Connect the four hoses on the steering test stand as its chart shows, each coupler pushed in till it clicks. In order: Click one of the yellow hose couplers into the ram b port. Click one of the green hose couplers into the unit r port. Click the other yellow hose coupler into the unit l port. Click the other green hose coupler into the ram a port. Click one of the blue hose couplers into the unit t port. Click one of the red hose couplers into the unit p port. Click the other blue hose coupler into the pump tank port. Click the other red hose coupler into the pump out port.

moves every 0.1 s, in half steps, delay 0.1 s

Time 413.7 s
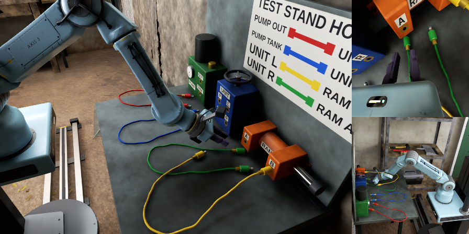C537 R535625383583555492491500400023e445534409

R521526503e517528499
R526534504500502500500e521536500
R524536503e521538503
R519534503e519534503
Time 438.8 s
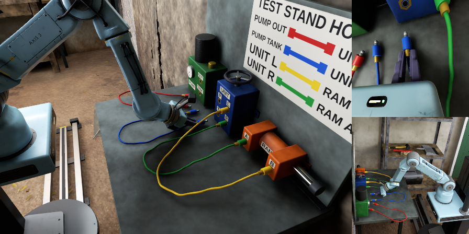C537 R514633417577558526532500405009e441531418

R525474490500494500500
R520486493500496500500
R511494497
hold
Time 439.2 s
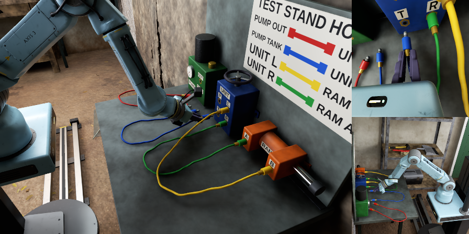C537 R519627415576558528535500406009e440528414

hold
R501500501
hold
R510500504
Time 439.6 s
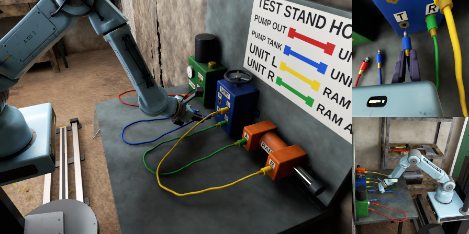C537 R519627415576558528535500406009e440528413

R519498506
R522498506
R517498505
R517500505
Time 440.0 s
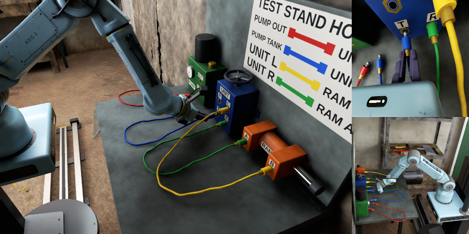C537 R523627416576558529535500406009e441529414

R516500506
R519500506
R523500507
R524500509
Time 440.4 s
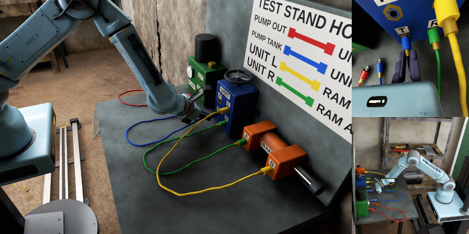C537 R525627417576559529536500407009e442531414

R529500510
hold
R520498508
hold
hold
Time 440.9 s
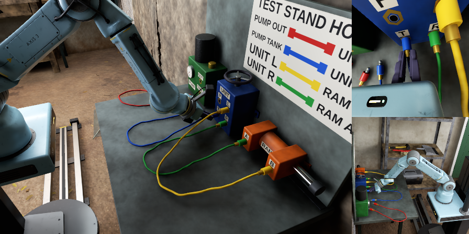C537 R527627418575559529536500407009e442531414

R509498502
R499498499
R497498497
hold
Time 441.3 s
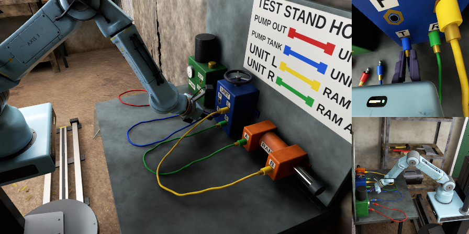C537 R527627418576558529535500406009e442531414

hold
R497500497500500500513
hold
hold
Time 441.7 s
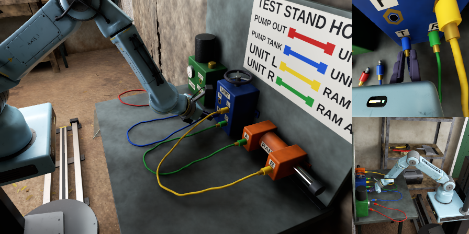C537 R526627418576558529535500406017e442531414

hold
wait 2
R484482491
R467466486
R451464504500510500500
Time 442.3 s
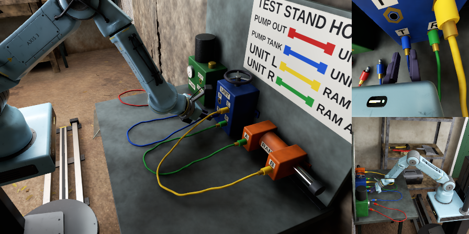C537 R525626417576558529535500406022e441529414

R443476532500520500500
R443492554500526500500e454478580
R448506563500532500500e454496601
R448514569499534501500e447508617
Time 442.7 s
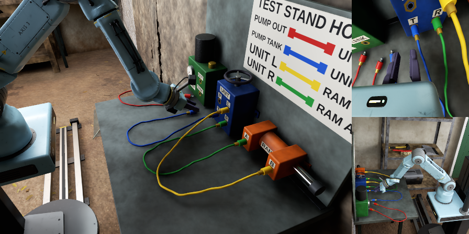C537 R513620422579558519524500403022e432522423

R449514570499534501500e439516620
R449512567500534500500
R449512567499532499500
R455512562499530499500
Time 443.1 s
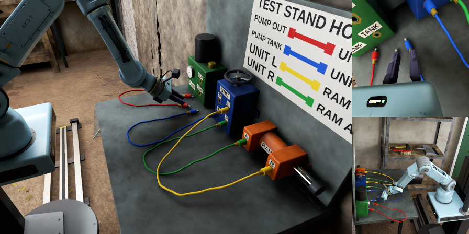C537 R502623436581559499498500400022e419524448

R465510550500524500500
R479506532500514500500e442538569
R489502515499506499500e466526540
hold
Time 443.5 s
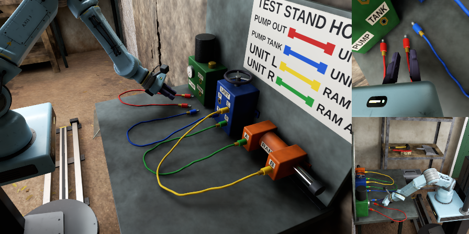C537 R494625447580559485481501402022e403533468

hold
hold
hold
R510514501500502500500
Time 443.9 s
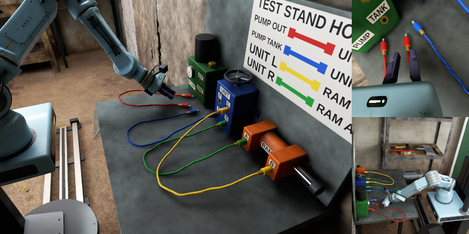C537 R494625447580558484480500402022e402534470

R520528502
R523536502
R520536499500502500500
R517532499
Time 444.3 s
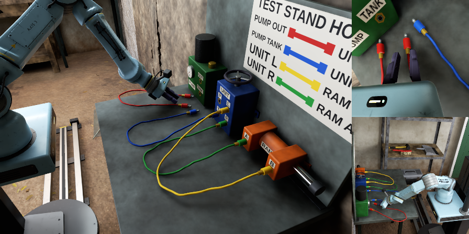C537 R498631447580558483479500402022e406539471

R511528499
R506518497
R503508500
hold
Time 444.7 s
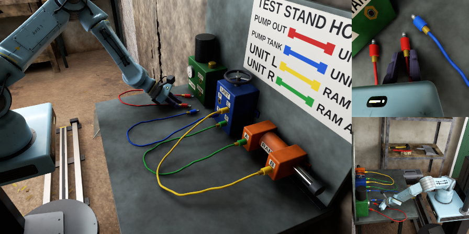C537 R500636447580558483479500402022e409545473

R500502500499500501478
hold
hold
hold
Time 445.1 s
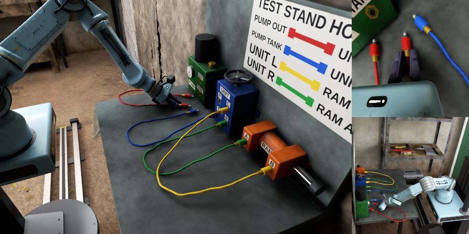C537 R500636448579558483479500402010e409545473

hold
hold
hold
hold
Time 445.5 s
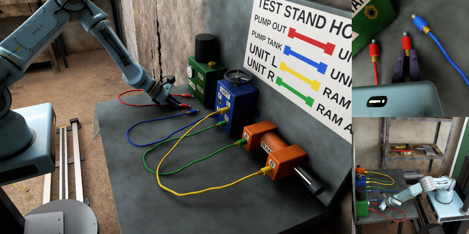C537 R500636447579558482479500402009e409545473

R501482499
R504462493500498500500
R512456475501488501500e527438441
R522460455501478501500e555424404
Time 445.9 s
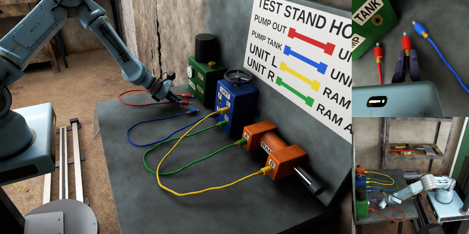C537 R501631446580558484481499402009e408542471

R530464441500472500500e566428384
R530466438500468500500e565438375
R531466433503466500500e557448373
R529466432503466500500e547456372
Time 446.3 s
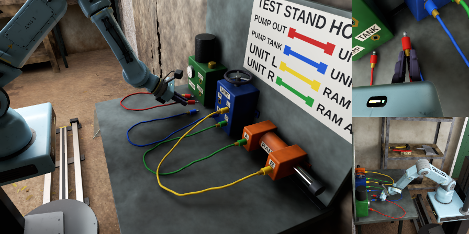C537 R507623434581559501502499400009e421527449

R530468435501466501500e538464372
R531468436500466500500
R529470442501470499500
R526478454501474501500
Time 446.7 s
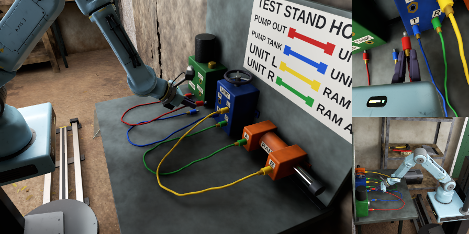C537 R513616420578558521527499404009e430519422

R527486476500484500500
R528494493
R519498503
hold
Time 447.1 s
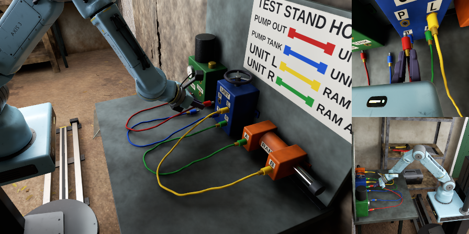C537 R519614416576558529536499407009e433519411

hold
hold
R513498501
R523496502
R524498506
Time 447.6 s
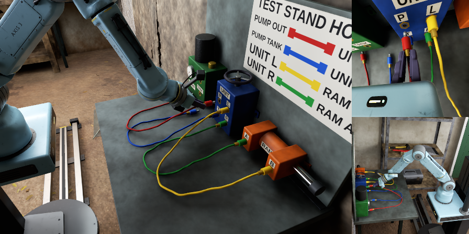C537 R520613416576558529535499407009e433519411

R522500509
R522502509
R523500507
R526500507
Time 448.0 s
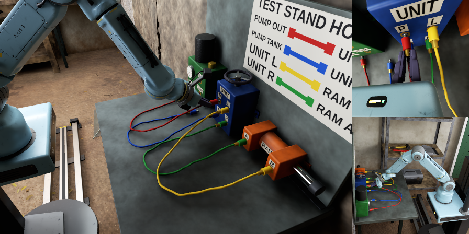C537 R525613417576559529536499407009e435521411

R527498509
R527500509
hold
hold
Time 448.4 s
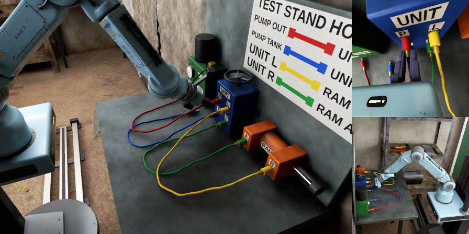C537 R527613418575560529536500407009e436522410

R510498501
R500498497
R497498497
hold
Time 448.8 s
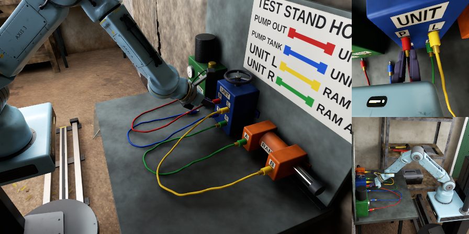C537 R527613418575559529536500407009e436522411

hold
R498498496500500500513
hold
hold
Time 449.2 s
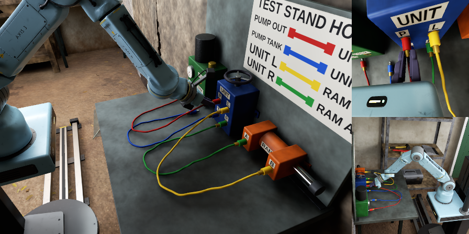C537 R527613418576559529536499407012e436522411

hold
hold
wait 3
R485486492
R468470487
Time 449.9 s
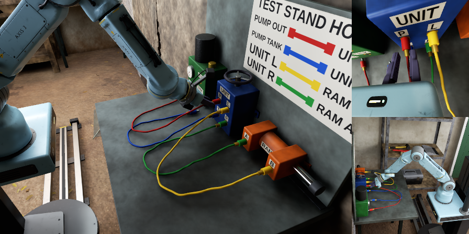C537 R526613417576559529536499407022e436522411

R448468501500502500500
R435482527500504500500
R434512548500506500500
R442542555500508500500e489506560
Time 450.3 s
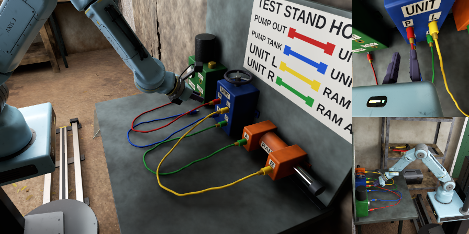C537 R516608418576558528534500406022e428514413

R453566552500508500500
R461570540500506500500
R474556525
R484538518500502500500
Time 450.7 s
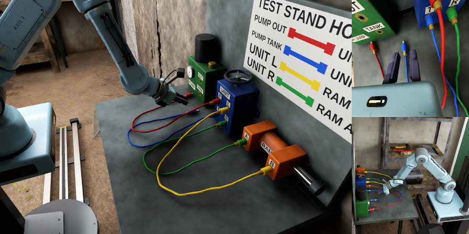C537 R505620429578558524529500404022e428519426

R491520510
hold
hold
hold
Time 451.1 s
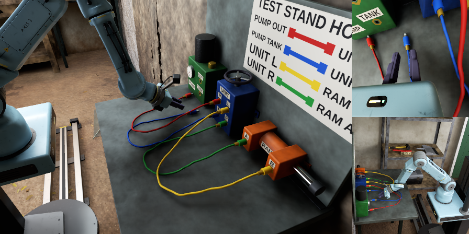C537 R503625431578558523528500404022e429522430

R510514507
R519528512500498500500
R522536512
R519534509
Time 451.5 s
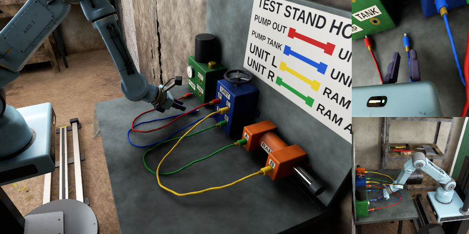C537 R505628432578559523529500404022e431525431

R515532508
R510528504
R507518501
R504508501
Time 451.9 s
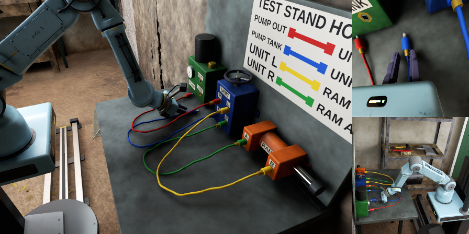C537 R508635434578559524529500404022e436532434

R500504500
R500502500500500500478
hold
hold
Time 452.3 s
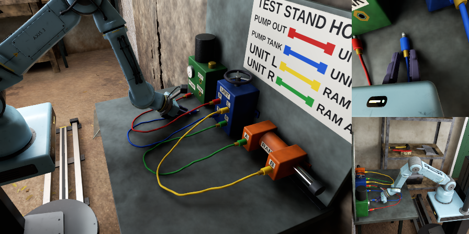C537 R509636434578558524529500404022e436533434

hold
hold
hold
hold
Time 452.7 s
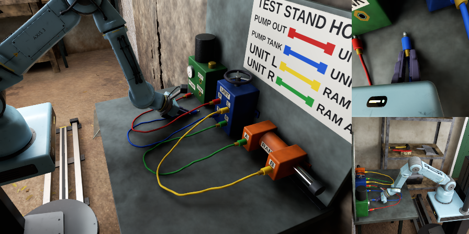C537 R509636434578558524529500404009e436533434

hold
R499478504
R496458516500498500500
R487458547500494500500
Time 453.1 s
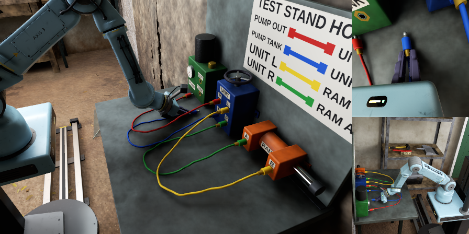C537 R509634434578558524529500404009e435531434

R481474574500490500500e467478524
R489486571500492500500e477490522
R501492544500496500500
R505496521
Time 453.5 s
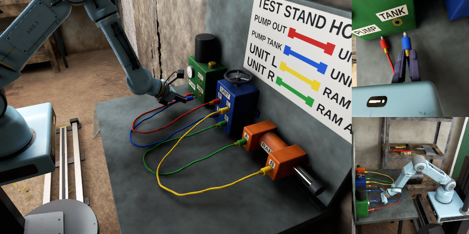C537 R505628447576558528534500406009e429526438

R502498507
hold
hold
R510500501
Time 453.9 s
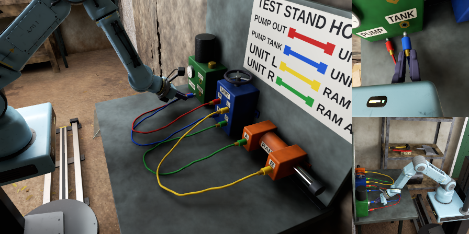C537 R506627450576558529535500406009e428527439

R520498505
R522498506
R517498505
R517500505
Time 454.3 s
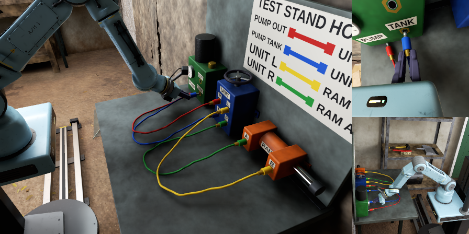C537 R510627451576558529535500406009e429527439

R517500508
R519500506
R523500507
R524500509
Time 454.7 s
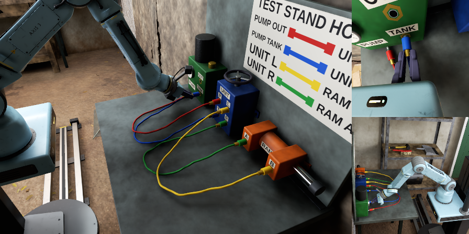C537 R512627452576559529536500407009e430529439

R529500510
hold
R522498506
hold
hold
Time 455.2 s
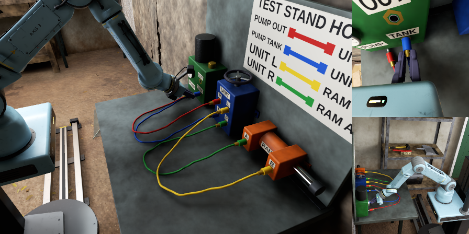C537 R514627453575560528536500407009e431529438

R510498501
R500498497
R497498497
hold
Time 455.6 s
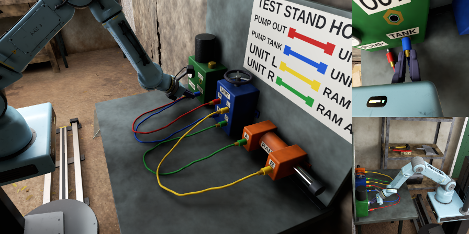C537 R514627452576559529536500407009e431529439

hold
R497498497500500500513
hold
hold
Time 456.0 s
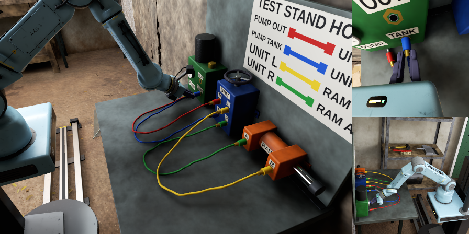C537 R513627452576559529535500407017e431529439

hold
hold
hold
R490488493
R475476486
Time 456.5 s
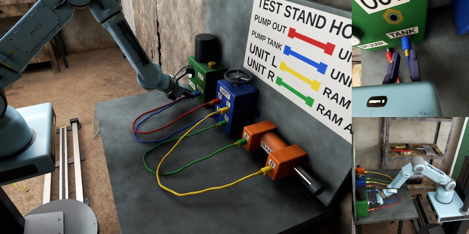C537 R513627452576559529535500406022e430529439

R454468485500498500500
R439474493500494500500
R432492503501488499500e477472490
R435512511500484497500e491488495
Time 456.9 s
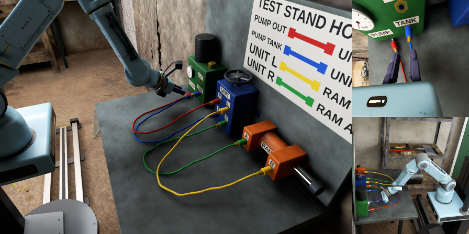C537 R502621450575558531539500408022e424521437

R450518511499486499500
R465512509500492500500
R485506502
R496502502500498500500
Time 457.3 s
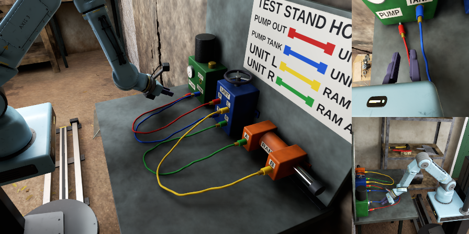C537 R492624452573558537546500411022e423520436

hold
hold
R515512511500494500500
R529522521500486500500
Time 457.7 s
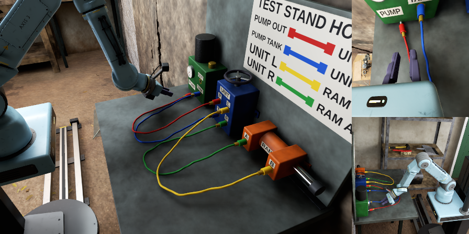C537 R492624452572557538547499412022e423520436

R538530529501482501500
R537530531501480501500
R531528523500486500500
R519524515500492500500
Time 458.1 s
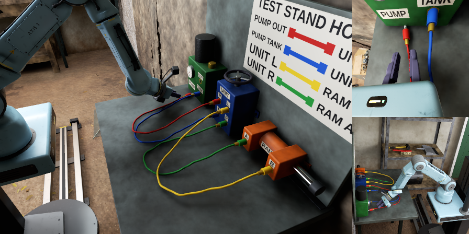C537 R500630458566558548558500419022e430527436

R509520511
R507522507
R503516503
R500508500
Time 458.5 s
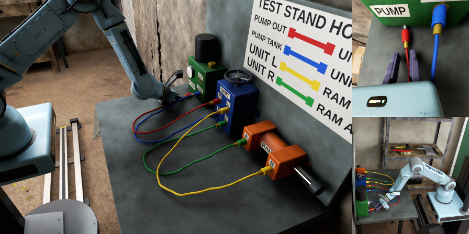C537 R503635460565558549560500420022e434532437

hold
R501502499
R500502500500500500478
R500500500
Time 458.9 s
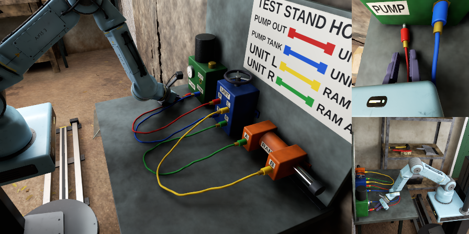C537 R503636460565558549560500420022e435533437

hold
hold
hold
hold
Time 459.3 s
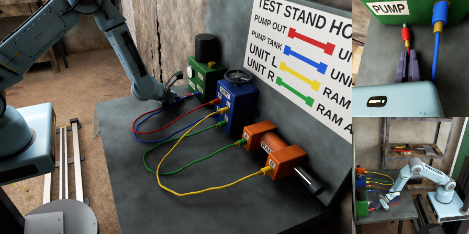C537 R503636460565558549560500420004e435533437

hold
hold
hold
hold
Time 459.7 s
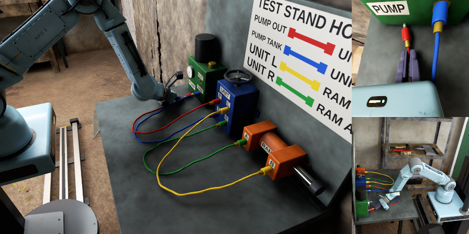C537 R503636460565558549560500420004e435533437

hold
hold
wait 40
R493500496500506500500
R485498492500510500500
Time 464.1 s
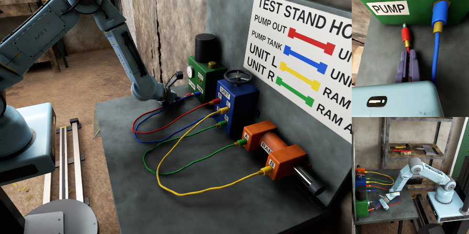C537 R502636460566558549560500420004e435533437

R478498491500514500500
R478496488500516500500
R481498491499514499500
R487498491499510499518
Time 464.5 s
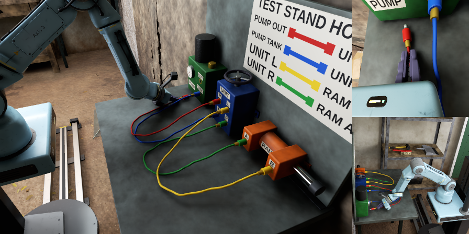C537 R498635458570558542551500414004e431531440

hold
hold
hold
hold
